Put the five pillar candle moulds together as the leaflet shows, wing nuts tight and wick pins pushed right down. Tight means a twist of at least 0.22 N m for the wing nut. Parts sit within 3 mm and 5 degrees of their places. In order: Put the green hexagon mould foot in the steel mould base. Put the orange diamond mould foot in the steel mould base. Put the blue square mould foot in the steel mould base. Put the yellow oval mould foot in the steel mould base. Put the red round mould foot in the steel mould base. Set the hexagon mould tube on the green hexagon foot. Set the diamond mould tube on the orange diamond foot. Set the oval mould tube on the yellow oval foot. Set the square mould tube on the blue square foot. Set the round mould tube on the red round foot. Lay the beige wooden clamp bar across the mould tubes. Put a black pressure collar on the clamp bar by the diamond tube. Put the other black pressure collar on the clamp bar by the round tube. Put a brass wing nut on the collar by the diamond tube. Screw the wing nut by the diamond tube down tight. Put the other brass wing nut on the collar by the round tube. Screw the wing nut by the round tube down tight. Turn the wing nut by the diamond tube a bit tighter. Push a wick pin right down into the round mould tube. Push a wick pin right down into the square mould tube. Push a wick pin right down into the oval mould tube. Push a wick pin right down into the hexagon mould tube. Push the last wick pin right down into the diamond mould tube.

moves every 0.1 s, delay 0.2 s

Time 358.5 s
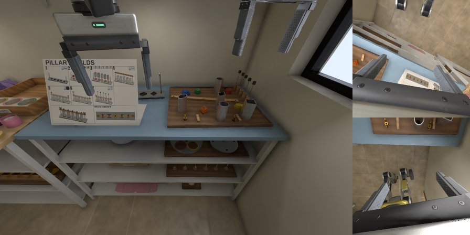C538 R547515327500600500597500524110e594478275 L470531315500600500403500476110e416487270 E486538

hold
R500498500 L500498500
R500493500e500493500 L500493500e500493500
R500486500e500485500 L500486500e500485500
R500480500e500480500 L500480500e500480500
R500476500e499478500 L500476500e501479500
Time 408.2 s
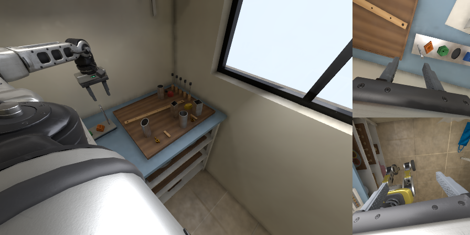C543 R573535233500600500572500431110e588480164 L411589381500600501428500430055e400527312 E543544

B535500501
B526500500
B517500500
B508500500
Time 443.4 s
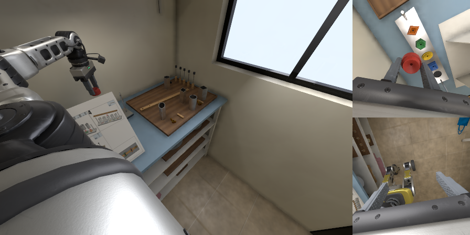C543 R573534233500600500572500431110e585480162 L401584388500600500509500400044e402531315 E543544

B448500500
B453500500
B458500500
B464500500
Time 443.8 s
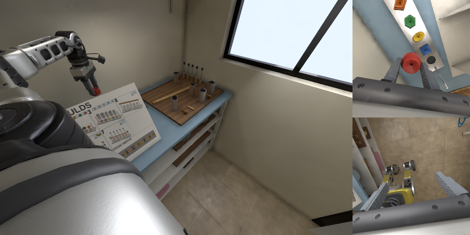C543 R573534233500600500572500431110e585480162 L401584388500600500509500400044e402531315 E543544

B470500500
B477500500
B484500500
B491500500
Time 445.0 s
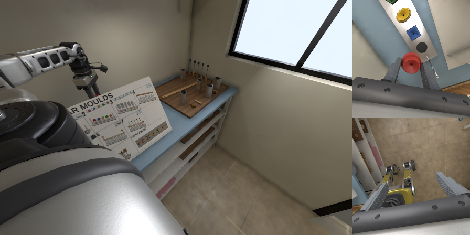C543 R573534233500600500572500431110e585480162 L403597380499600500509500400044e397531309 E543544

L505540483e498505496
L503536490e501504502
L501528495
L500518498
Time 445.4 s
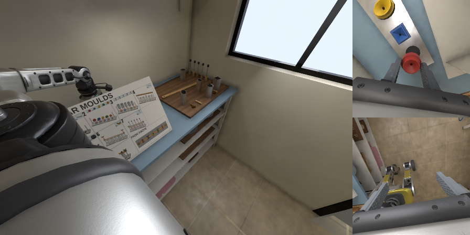C543 R573534233500600500572500431110e585480162 L405614372500600500509500400044e396532306 E543544

L500508500500501500500
hold
hold
hold
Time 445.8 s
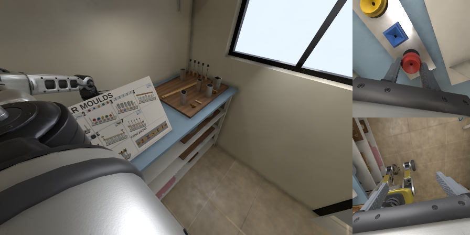C543 R573534233500600500572500431110e585480162 L405619372500600500508500400044e397532308 E543544

hold
Re502494500 L500508500e504495507
L499515500
L500515501
L500512500
L500509500
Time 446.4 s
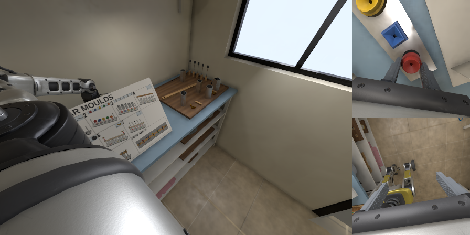C543 R573536233500600500572500431110e586480162 L405625372500600500508500400044e399533311 E543544

L499507500
L500504500
hold
hold
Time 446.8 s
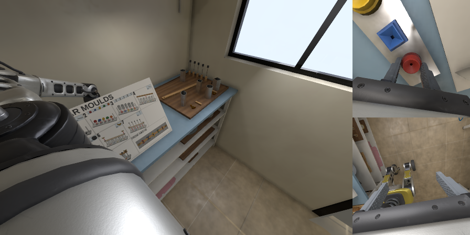C543 R573536233500600500572500431110e586480162 L404629372500600500508500400044e400533313 E543544

L500501500
L500502500
hold
L500503500
hold
hold
L500500500
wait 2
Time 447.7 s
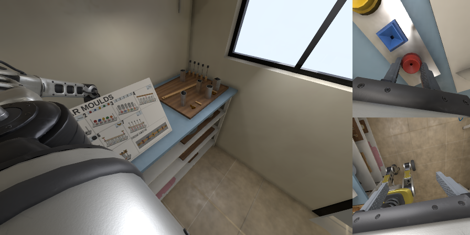C543 R573536233500600500572500431110e586480162 L404629372500600500508500400044e400533313 E543544

hold
L500501500500500500510
hold
hold
L500500501
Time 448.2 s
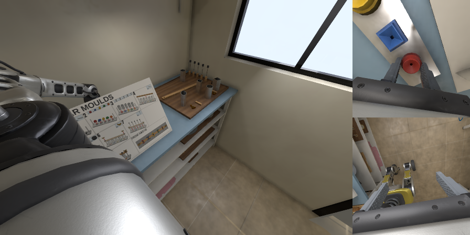C543 R573536233500600500572500431110e586480162 L404629372500600500508500400054e400533313 E543544

L500495500
L500486500
L500477499499497500508
L500473499500492500500
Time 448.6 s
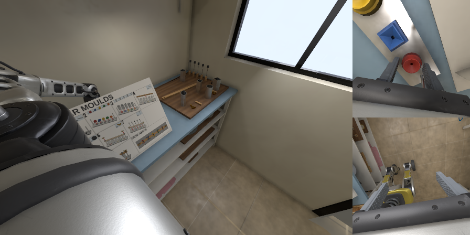C543 R573536233500600500572500431110e586480162 L405626372500600500508500400054e399533311 E543544

L500473500500487500500
L500476500500483500500
L500478500500482500500
L500479500500482500500e495499492
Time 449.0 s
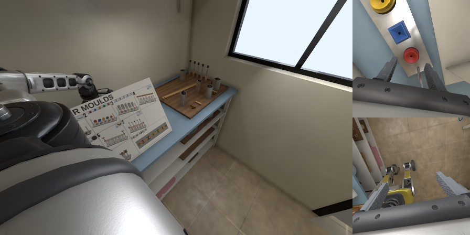C543 R573536233500600500572500431110e586480162 L405615372500600500526500404062e396531306 E543544

L500479500500483500500e497501493
L500481500500487499500
L500485500499492500500
L500493500499497500500
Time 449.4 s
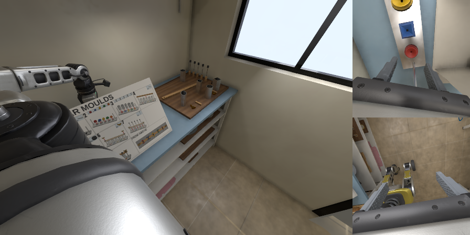C543 R573536233500600500572500431110e586480162 L405606372500600500549500413062e394531303 E543544

hold
L500500500500500500500
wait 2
B500500501
B500500506
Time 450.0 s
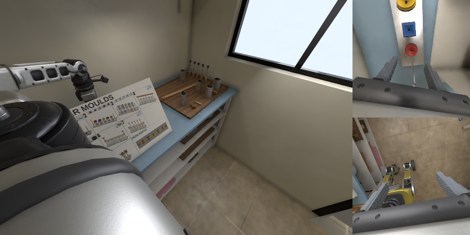C543 R573536233500600500572500431110e586480162 L405604372500600499551500414062e394531303 E543544

B500500509
B500500507
B503500502
B508500500
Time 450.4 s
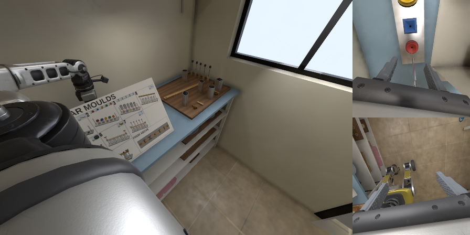C543 R573536233500600500572500431110e586480162 L405604372500600499551499414062e394531303 E543544

B515500499
B522500499
B528500500
B533500500
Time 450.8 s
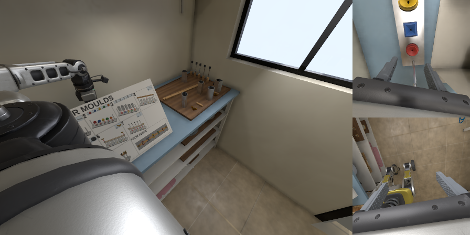C543 R573536233500600500572500431110e586480162 L405604372500600500551500414062e395531303 E543544

B539500500
B544500500
B549500500
B554500499
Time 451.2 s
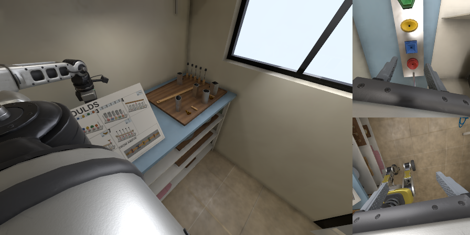C543 R573536233500600500572500431110e586480162 L405604372500600500551500414062e394531303 E543544

B558500499
B561500499
B564500499
B567500500
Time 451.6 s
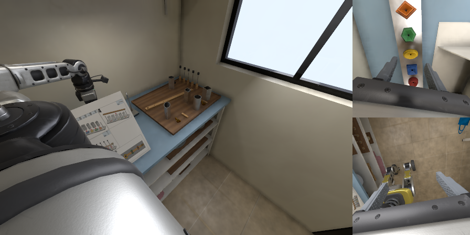C543 R573536233500600500572500431110e586480162 L405604372500600499551500414062e394531303 E543544

B570500500
B572500499
B572500499
B572500499
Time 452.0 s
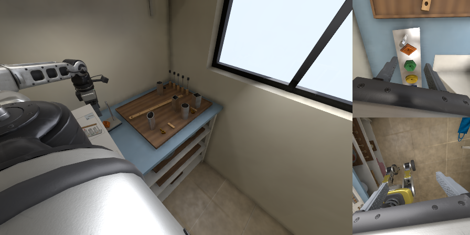C543 R573536233500600500572500431110e586480162 L405604372500600499551500414062e394531303 E543544

B572500500
B572500500
B570500499
B568500499
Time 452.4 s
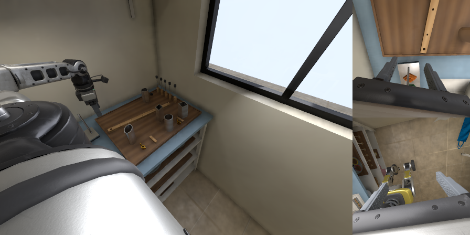C543 R573536233500600500572500431110e586480162 L405604372500600499551499414062e394531303 E543544

B566500499
B563500500
B560500500
B556500499
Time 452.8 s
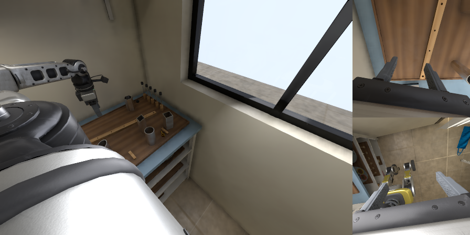C543 R573536233500600500572500431110e586480162 L405604372500600499551499414062e394531303 E543544

B551500499
B546500500
B541500500
B536500499
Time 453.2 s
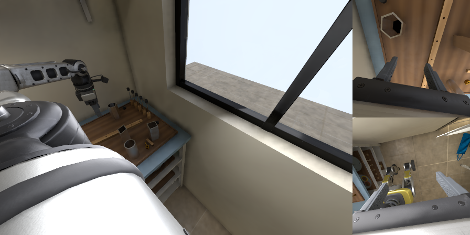C543 R573536233500600500572500431110e586480162 L404604372500600499551499414062e394531303 E543544

B530500499
B524500500
B518500500
B512500500
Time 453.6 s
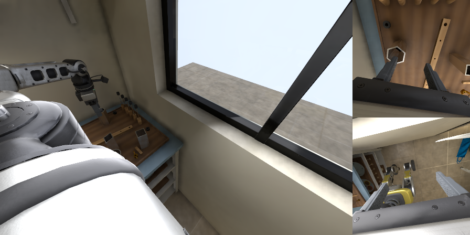C543 R573536233500600500572500431110e586480162 L404604372500600499551499414062e394530303 E543544

hold
hold
hold
hold
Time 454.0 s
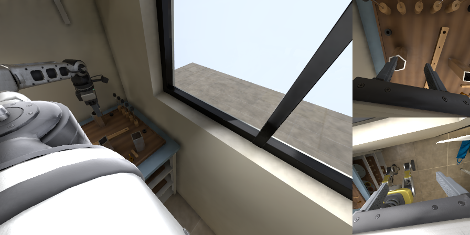C543 R573536233500600500572500431110e586480162 L405604372500600499551499414062e394531303 E543544

hold
hold
hold
L492495504
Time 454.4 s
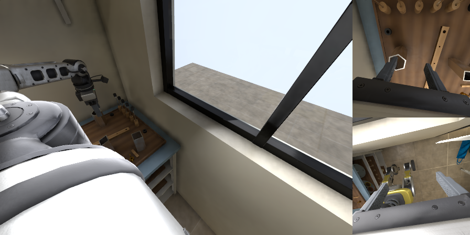C543 R573536233500600500572500431110e586480162 L405604372500600499551500414062e394531303 E543544

L484491509
L481491510
L483495509501501500500
L490503506
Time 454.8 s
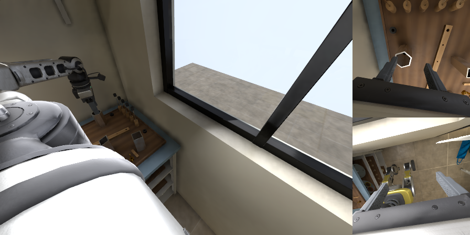C543 R573536233500600500572500431110e586480162 L399601375500600499551499414062e395530305 E543544

L496509503
L498507501
hold
hold
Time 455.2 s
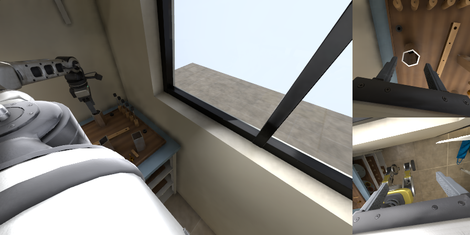C543 R573536233500600500572500431110e586480162 L396603377500600500551500414062e396531306 E543544

L501510500
L501520501
L501525501
L500526501500500501500
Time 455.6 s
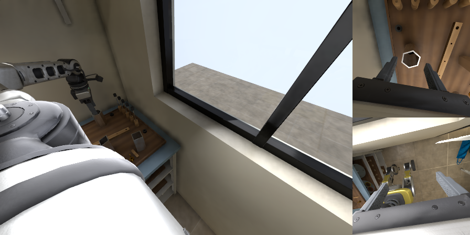C543 R573536233500600500572500431110e586480162 L396607377500600500551500414062e397531308 E543544

L500521500
L500513500
L500506500
hold
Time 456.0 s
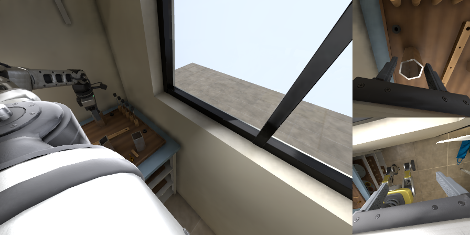C543 R573536233500600500572500431110e586480162 L396616377499600500551500414062e399532311 E543544

hold
L500500500500500500470
hold
hold
hold
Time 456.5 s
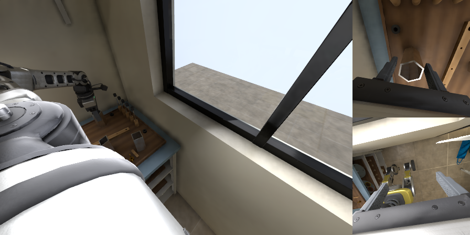C543 R573536233500600500572500431110e586480162 L397617377499600500551500414043e399532311 E543544

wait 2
L503490497e495501492
L508479494e491500485
L519471486e487498479
L529468479
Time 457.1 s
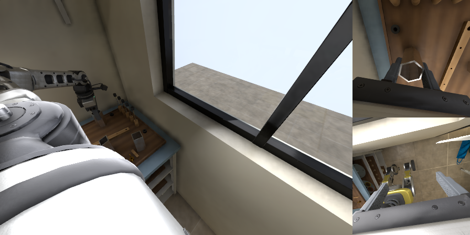C543 R573536233500600500572500431110e586480162 L398614376499600500551500414044e397532308 E543544

L534467475
L536467474
L537467473
L537467473e495498485
